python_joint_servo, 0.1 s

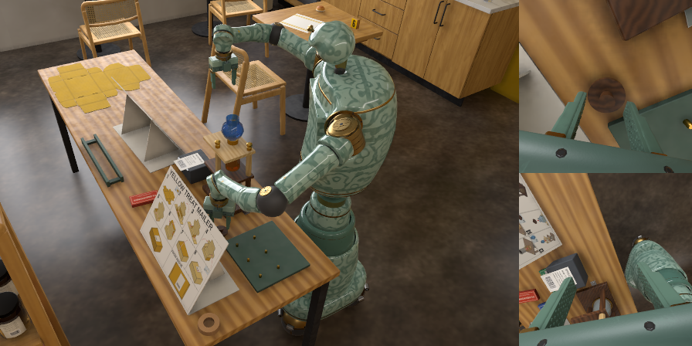R joints 99 57 -80 102 -131 127 66, 469 -306 348, 0 0 -100, -91 -42 0, 79. L joints 71 40 -96 91 93 -82 -19, 458 221 47, 0 1 -100, -99 14 1, 49. Torso joints 361. Base. Camera 372 1374 1292, -3 -76 -65, -100 1 4
right.servo_j([1.726, 0.994, -1.401, 1.781, -2.283, 2.213, 1.154])
right.gripper.move(0.079)
left.servo_j([1.232, 0.705, -1.674, 1.590, 1.616, -1.436, -0.324])
left.gripper.move(0.049)
torso.move(0.361)
base.move(0.000, 0.000, 0.000)

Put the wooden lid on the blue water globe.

left.servo_j([1.197, 0.691, -1.675, 1.553, 1.580, -1.398, -0.348])
